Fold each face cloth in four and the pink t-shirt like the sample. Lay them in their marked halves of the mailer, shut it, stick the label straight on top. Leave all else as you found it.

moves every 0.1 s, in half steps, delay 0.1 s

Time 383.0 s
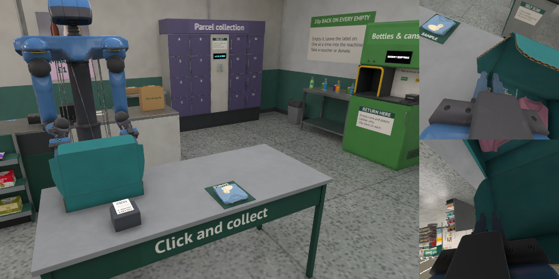C520 R306651566521565427597497525022e244633668 L393651610546564438421497439021e342633720

R481500485505492503527 L522498505503510499529
R484500487505492503500 L517500498503508499500
R489500490504494505500 L511502492
R495502488503496504500 L509502487500504500500
R499504484504496502500 L512504481500504500500
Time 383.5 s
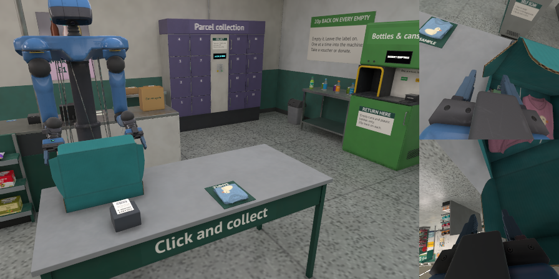C520 R301651562524569432595499532057e246633667 L398651609541564435416498445057e342633718

R507506479 L514506478502504501500
R511510474502498501500 L514506473
R516512470502498501500 L515510472501502498500
R517512471502496501500 L514510469501502498500
R516510477 L511508474500502500500
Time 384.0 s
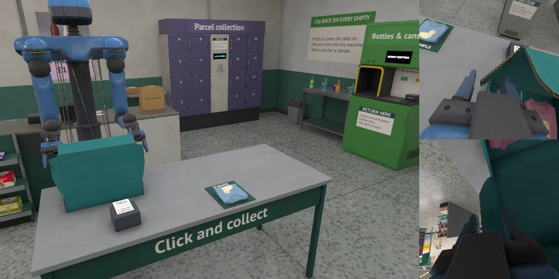C520 R305654555525571434594499535057e250633660 L403654602539565435415499448057e345633710

R513508484502498501500 L507504481500502500500
L505502491
hold
hold
R500500500
